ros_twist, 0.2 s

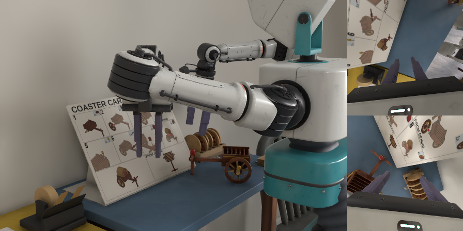R 499 -102 140, 16 5 -99, 85 -51 11, 104. L 400 250 148, 0 0 -100, -86 -51 0, 40. Camera -361 1077 492, 62 -76 -21, -78 -63 -1

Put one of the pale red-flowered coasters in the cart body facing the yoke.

right_twist: {linear: {x: 0.102, y: -0.162, z: -0.047}, angular: {x: -0.28, y: 0.35, z: 1.40}}
right_gripper: {position: 0.104}
left_twist: {linear: {x: 0.000, y: 0.000, z: 0.000}, angular: {x: 0.00, y: 0.00, z: 0.00}}
left_gripper: {position: 0.040}
